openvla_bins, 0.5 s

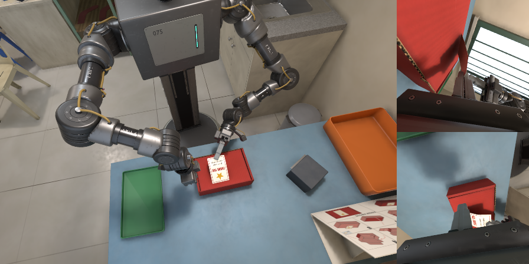R -17 177 818, 25 44 86, -19 -85 49, 0. L 81 111 885, -39 89 -23, 0 -25 -97, 0. Base. Camera 1717, -6 -49 -87

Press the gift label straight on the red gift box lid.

186 134 145 126 116 133 0 127 129 149 128 128 128 0 128 128 128
